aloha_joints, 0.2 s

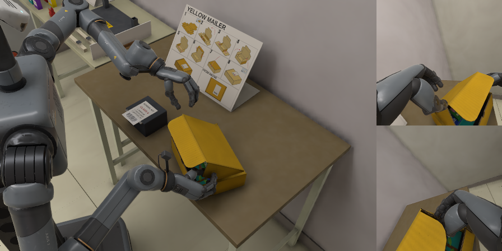R joints -12 35 -28 130 -25 -58 149, 530 -199 931, 79 51 -32, 43 -85 -30, 3, tips 17 40 121, 24 56 123, 6 62 124, -14 59 120. L joints 58 79 -69 136 27 -27 87, 513 21 1042, 14 -53 -84, -84 38 -38, 32, tips 17 -23 124, 26 -70 125, 6 -71 124, -15 -71 121. Torso joints 628. Base. Camera 278 -810 1833, 20 67 -72, 96 -29 0
[1.009, 1.382, -1.197, 2.374, 0.472, -0.476, 1.517, 0.33, 0.017, -0.023, 0.124, 0.026, -0.070, 0.125, 0.006, -0.071, 0.124, -0.015, -0.071, 0.121, -0.203, 0.603, -0.485, 2.273, -0.430, -1.005, 2.598, 0.03, 0.017, 0.040, 0.121, 0.024, 0.056, 0.123, 0.006, 0.062, 0.124, -0.014, 0.059, 0.120, 0.628, 0.000, 0.000, 0.000]

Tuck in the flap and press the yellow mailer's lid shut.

[1.089, 1.314, -1.232, 2.371, 0.526, -0.602, 1.504, 0.34, 0.017, -0.022, 0.124, 0.026, -0.071, 0.125, 0.006, -0.072, 0.124, -0.014, -0.072, 0.121, -0.209, 0.607, -0.480, 2.257, -0.399, -0.982, 2.601, 0.00, 0.019, 0.059, 0.112, 0.023, 0.047, 0.119, 0.006, 0.056, 0.121, -0.014, 0.058, 0.120, 0.628, 0.000, 0.000, 0.000]
